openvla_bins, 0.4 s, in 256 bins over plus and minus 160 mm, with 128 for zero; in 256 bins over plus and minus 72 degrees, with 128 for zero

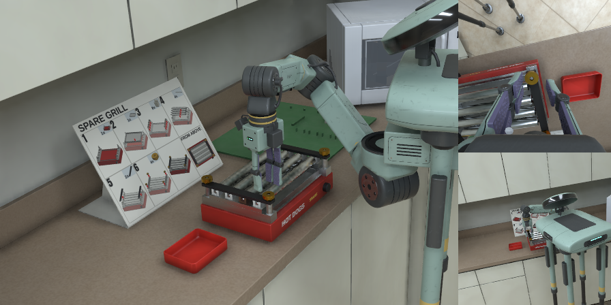R 87 64 1574, 7 91 42, -74 33 -59, 40. Base. Camera 894, -7 -90 -42

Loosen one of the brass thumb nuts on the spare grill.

131 127 130 130 154 140 85 128 128 128
